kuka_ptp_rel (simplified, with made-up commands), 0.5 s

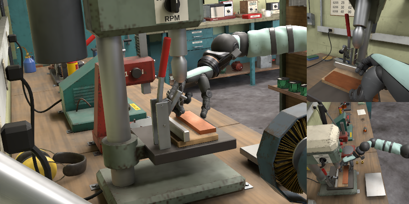R joints 29 34 61 -59 -31 38, 655 -84 1057, 26 51 -82, 95 0 30, 48, tips 15 15 124, 23 78 125, 5 78 125, -11 40 66, -27 38 59. Torso joints 443. Base. Camera 1039 843 1361, -28 -92 -26, -95 31 -8

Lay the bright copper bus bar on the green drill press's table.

PTP_REL {A1 -0.08, A2 -5.66, A3 5.04, A4 5.90, A5 9.84, A6 -9.87}
GRIP(48.0)
